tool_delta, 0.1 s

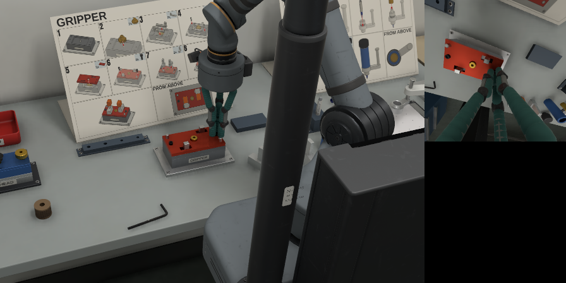R 53 885 1163, 0 100 0, 9 0 100, 7. Base. Camera 951, 3 62 78, 100 -5 0

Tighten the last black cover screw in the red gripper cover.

R500500500500500482493
